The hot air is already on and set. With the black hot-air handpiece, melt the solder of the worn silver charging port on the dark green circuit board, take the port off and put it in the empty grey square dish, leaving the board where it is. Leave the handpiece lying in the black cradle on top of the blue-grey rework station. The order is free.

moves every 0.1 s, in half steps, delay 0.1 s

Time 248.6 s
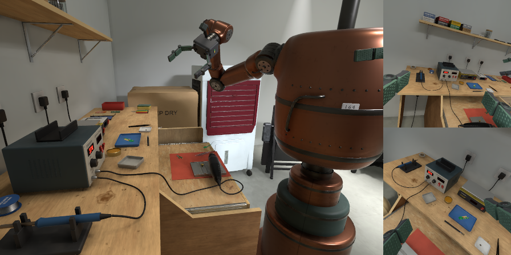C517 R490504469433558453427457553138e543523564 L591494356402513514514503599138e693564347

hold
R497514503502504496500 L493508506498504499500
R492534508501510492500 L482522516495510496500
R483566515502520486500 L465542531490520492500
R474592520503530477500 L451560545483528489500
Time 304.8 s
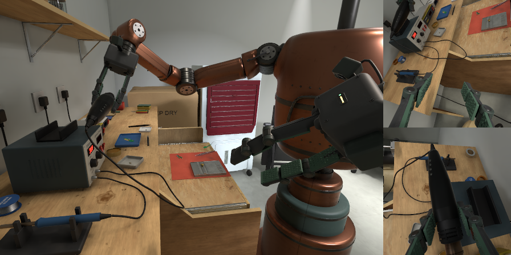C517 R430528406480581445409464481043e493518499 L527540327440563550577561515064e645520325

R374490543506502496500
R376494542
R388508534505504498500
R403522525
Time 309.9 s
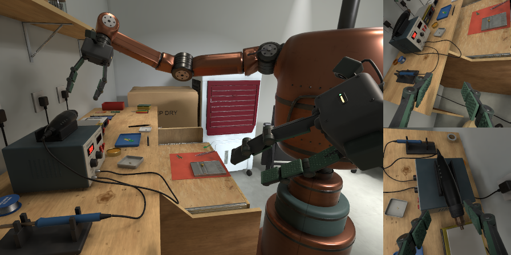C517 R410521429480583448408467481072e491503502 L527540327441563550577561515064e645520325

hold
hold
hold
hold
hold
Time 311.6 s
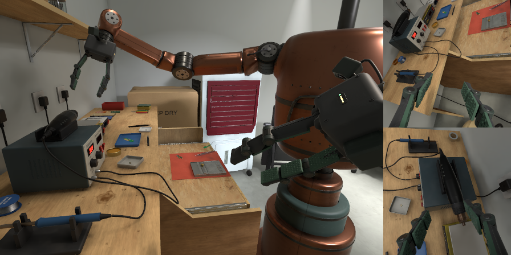C517 R410520429479585452408467481068e490502500 L527540327441563550578561515064e645520325

R479520478538514514500
R477522477540514514497
R475524477541514517500
R472526478539514516500
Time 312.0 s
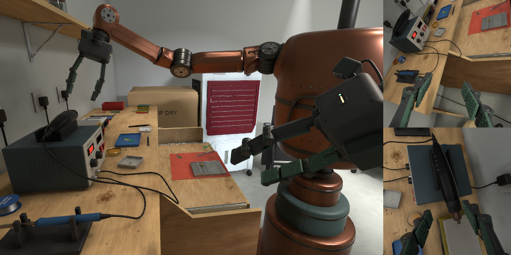C517 R406524426470591472409464480062e488498492 L527540327441563550578561515064e645520325

R471538481531512513500
R471550486522508509500
R473560491
R477560493
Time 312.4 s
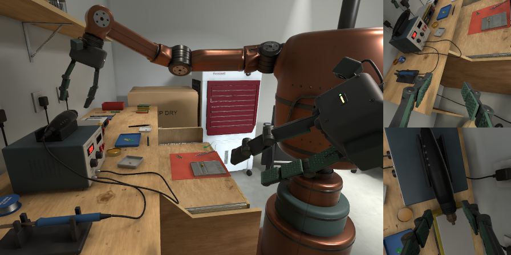C517 R402531423463592490410462479062e488498484 L527540326441563550578561515064e645520325

R480556496
R484548496
R490534498
hold
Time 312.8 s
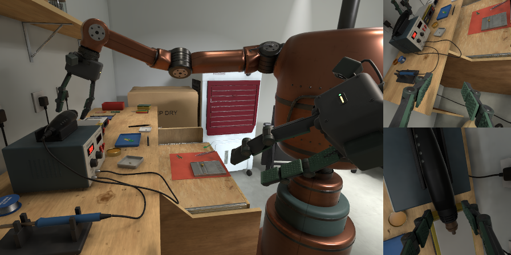C517 R398540422463592491410462479062e488501482 L527540327441563550577561515064e645520325

hold
R500498500499500502460
R500498500499500502460
R500498500500500500460
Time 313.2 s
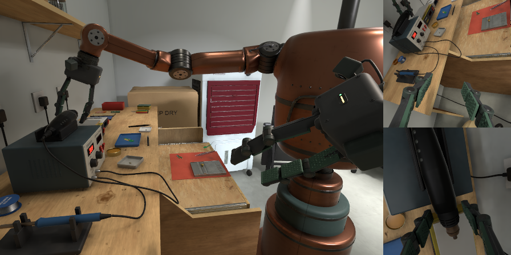C517 R398541422462592491410461479059e488501482 L527540327441563550577561515064e645520325

R502498501500500500460
R502498501500500500460
R502498501500500500490
R502498501500500500490
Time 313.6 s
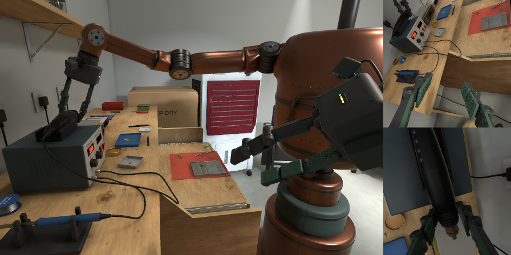C517 R398541422462592491410461479042e488501482 L527540327441563550578561515064e645520325

R502498501500500500490
hold
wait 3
R505498487500504500500
R508498475500506500500
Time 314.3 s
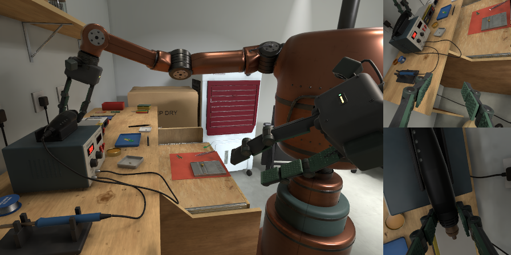C517 R398541421462592491410461480041e488501482 L527540327441563550578561515064e645520325

R511498463500508500500
R512498462500508500500
R513500464500508500500
R511500468
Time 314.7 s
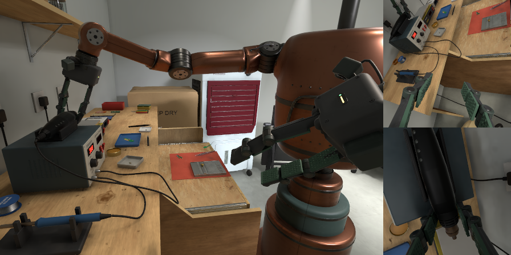C517 R400541416462592493409461484041e488501477 L527540327441563550578561515064e645520325

R507500477
R505500487500502500500
hold
hold
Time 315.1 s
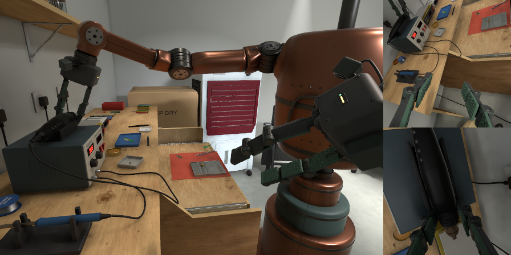C517 R400541413462592494409461485041e488500475 L527540327441563550577561515064e645520325

hold
hold
hold
R501500498500500500510
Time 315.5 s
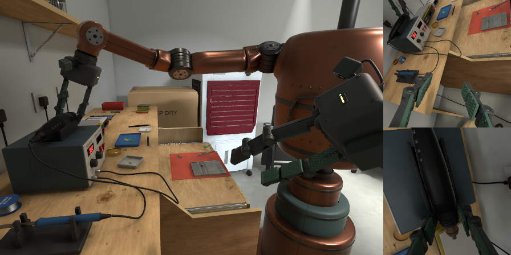C517 R400541413462592494409461485041e488501475 L527540327441563550577561515064e645520325

R501500498500500500509
R501498498
hold
hold
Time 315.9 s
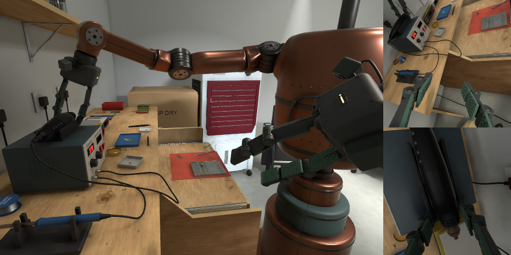C517 R400541412462592494409461485051e488500475 L527540327441563550578561515064e645520325

R501498503
R501498503500500500513
hold
R506486500
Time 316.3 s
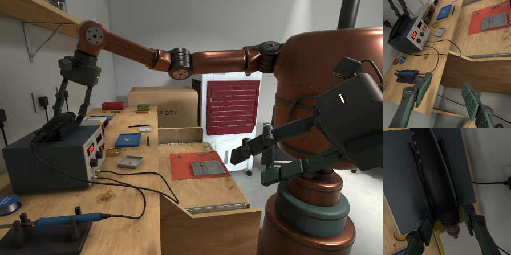C517 R400541413462592494409461485056e488500475 L527540327441563550578561515064e645520325

R514466502e500496506
R526444504
R539428510
R556424517
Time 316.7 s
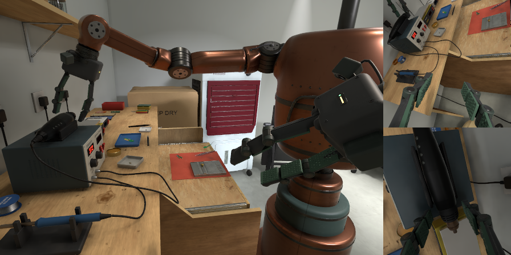C517 R404534413462592494409461485064e488499477 L527540327441563550578561515064e645520325

R571424523
R576432525
R570444525
R552460520
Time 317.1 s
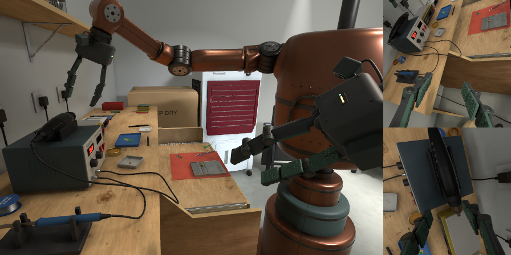C517 R415523417461592493409460485064e488496486 L527540327441563550577561515064e645520325

hold
hold
hold
R502498501
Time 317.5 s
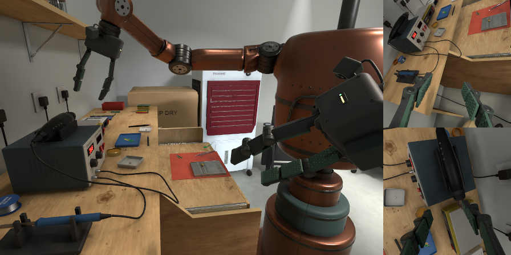C517 R418520418462592494409461485064e488496488 L527540327441563550578561515064e645520325

hold
hold
hold
hold
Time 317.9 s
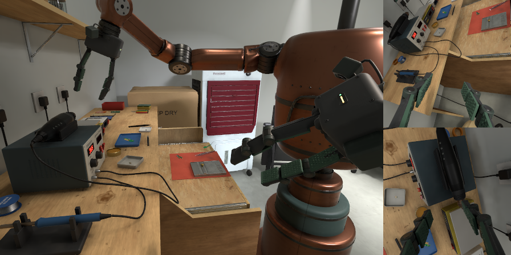C517 R419520418462592494409461485064e488496488 L527540327441563550578561515064e645520325

hold
hold
hold
hold
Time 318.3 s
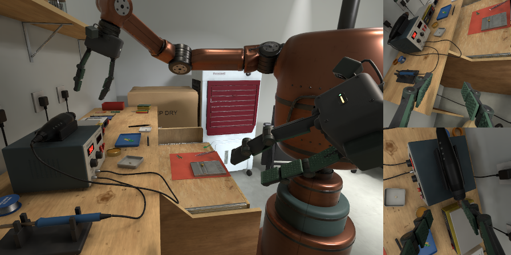C517 R419520418462592494409461485064e488496488 L527540327441563550577561515064e645520325

hold
hold
hold
hold
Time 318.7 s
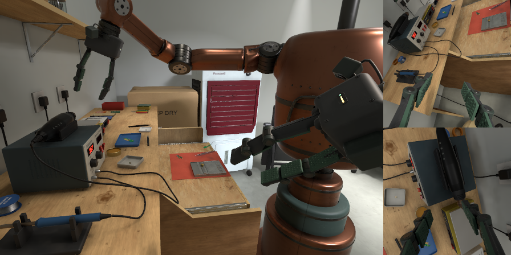C517 R419520418462592494409461485064e488496488 L527540327441563550577561515064e645520325

hold
hold
hold
hold
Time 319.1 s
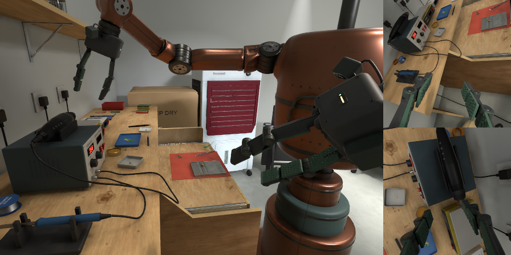C517 R419520418462592494409461485064e488496488 L527540327441563550577561515064e645520325

done
